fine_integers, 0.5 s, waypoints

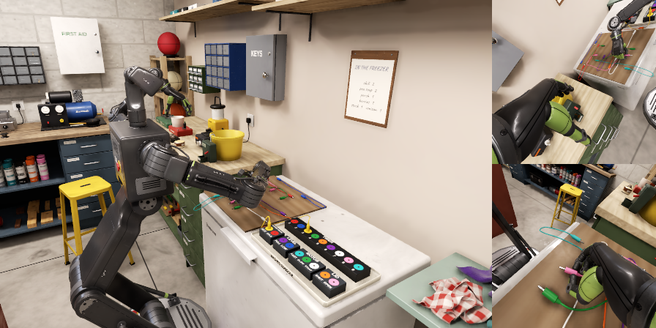R 405 -20 6, -31 -6 -95, -21 98 0, 2, tips 18 33 106, 19 56 107, 6 44 73, -10 41 66, -21 39 59. L 301 400 367, -1 0 -100, -87 49 1, 96, tips 15 12 123, 21 -106 124, 4 -106 125, -13 -107 122, -28 -104 102. Base. Camera -200 -1198 686, 46 82 -34, 87 -49 0
40497,-1970,640,2924,-28074,423,176,1765,3312,10581,1888,5610,10732,639,4366,7316,-992,4054,6555,-2125,3936,5860,30061,40010,36670,15765,-27080,-96,9600,1508,1200,12308,2108,-10566,12423,400,-10619,12530,-1252,-10691,12154,-2812,-10437,10222,0,0,0

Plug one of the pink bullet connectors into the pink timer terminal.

40557,-854,3140,2921,-28074,423,0,1876,4167,10271,1986,4885,10412,647,4376,6727,-985,4046,5975,-2054,4040,5373,30091,39940,36690,15764,-27078,-95,9600,1508,1200,12308,2108,-10565,12424,400,-10618,12530,-1252,-10691,12154,-2812,-10436,10222,-6,-35,1
